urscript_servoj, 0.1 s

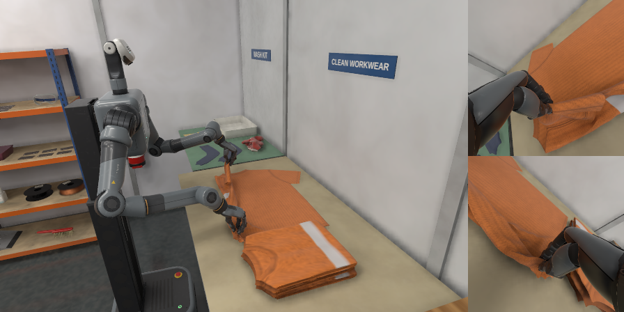R joints -18 35 -17 111 12 -45 25, 456 -310 41, 4 0 -100, 100 5 4, 0, tips 16 35 124, 24 51 125, 6 53 126, -13 48 121. L joints 7 16 -25 110 2 -84 33, 525 160 138, -14 -1 -99, -99 -5 14, 0, tips 15 -39 124, 24 -52 125, 6 -52 125, -13 -48 121. Torso joints 781. Base. Camera 270 -1311 791, 18 91 -38, 97 -21 -6
servoj([-0.3167, 0.6175, -0.2970, 1.9397, 0.2017, -0.7849, 0.4313]) # right
rq_move(254) # right
set_thumb([0.016, 0.035, 0.124]) # right
set_index([0.024, 0.051, 0.125]) # right
set_middle([0.006, 0.053, 0.126]) # right
set_ring([-0.013, 0.048, 0.121]) # right
servoj([0.1219, 0.2730, -0.4289, 1.9162, 0.0404, -1.4713, 0.5772]) # left
rq_move(255) # left
set_thumb([0.015, -0.039, 0.124]) # left
set_index([0.024, -0.052, 0.125]) # left
set_middle([0.006, -0.052, 0.125]) # left
set_ring([-0.013, -0.048, 0.121]) # left
set_torso([0.781])
set_base([0.000, 0.000, 0.0000])

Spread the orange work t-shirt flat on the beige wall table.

servoj([-0.3025, 0.6215, -0.2961, 1.9411, 0.2091, -0.7968, 0.4320]) # right
rq_move(255) # right
set_thumb([0.023, 0.077, 0.102]) # right
set_index([0.022, 0.025, 0.111]) # right
set_middle([0.006, 0.038, 0.117]) # right
set_ring([-0.012, 0.048, 0.121]) # right
servoj([0.1214, 0.2735, -0.4281, 1.9162, 0.0413, -1.4707, 0.5764]) # left
set_thumb([0.023, -0.081, 0.101]) # left
set_index([0.022, -0.028, 0.113]) # left
set_middle([0.006, -0.039, 0.118]) # left
set_ring([-0.012, -0.048, 0.121]) # left
set_base([0.000, 0.000, 0.0003])
